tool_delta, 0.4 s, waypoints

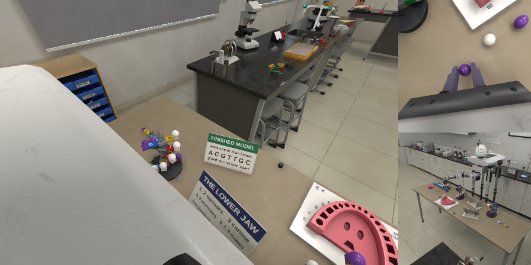R 542 617 -110, -22 86 46, 90 0 43, 28. Base. Head 44 43. Camera 661, 0 68 73, 100 0 0

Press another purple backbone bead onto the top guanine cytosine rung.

R652533526500500500497 B500500500
